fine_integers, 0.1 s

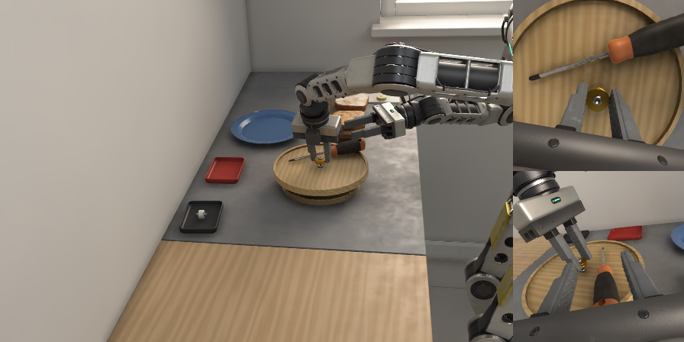R 458 -45 982, 91 40 -11, 40 -92 0, 54. L 529 33 942, -3 -26 -97, -99 12 0, 27. Base. Camera 299 1350 1686, 25 -83 -50, -97 -25 -7
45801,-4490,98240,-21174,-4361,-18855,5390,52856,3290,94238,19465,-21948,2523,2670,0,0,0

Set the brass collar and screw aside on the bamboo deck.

45794,-4487,98256,-21187,-4382,-18831,5391,53482,4465,95090,19474,-21953,2541,1662,3,6,3
